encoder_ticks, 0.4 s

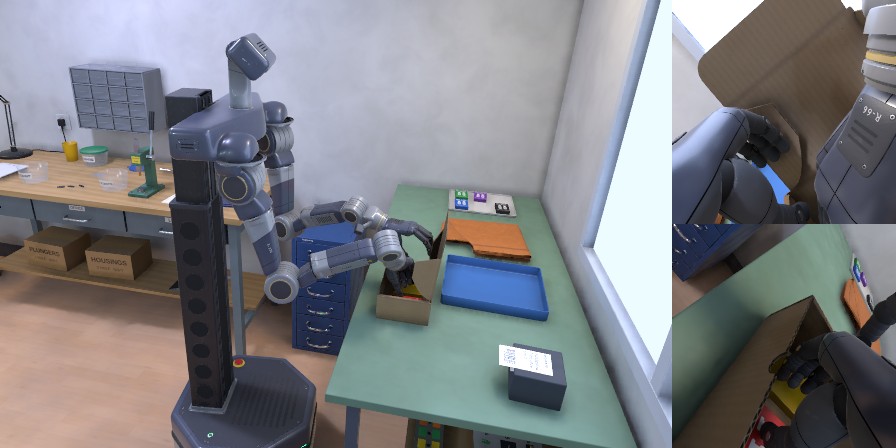R joints 4 24 -7 86 39 -89 -83, 513 -90 32, 30 1 -95, 6 100 3, 44, tips 15 18 124, 21 76 125, 4 76 125, -12 77 122, -28 79 110. L joints -35 16 4 96 -24 -44 22, 562 -38 124, 55 -15 -82, -80 21 -57, 52, tips 15 -14 125, 21 -82 125, 4 -80 126, -13 -80 122, -28 -82 110. Torso joints 549. Base. Camera 405 -1384 816, -6 91 -41, 100 8 3
2098,2324,1972,3031,2495,1039,1099,44,15,18,124,21,76,125,4,76,125,-12,77,122,-28,79,110,1645,2233,2090,3145,1776,1547,2303,52,15,-14,125,21,-82,125,4,-80,126,-13,-80,122,-28,-82,110,549,0,0,2048

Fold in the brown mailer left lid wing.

2097,2321,1970,3022,2489,1045,1097,47,17,16,125,21,80,126,4,77,125,-12,77,122,-28,79,110,1631,2258,2091,3111,1727,1549,2349,53,15,-14,125,22,-83,125,4,-80,126,-13,-80,122,-28,-82,109,549,0,0,2048
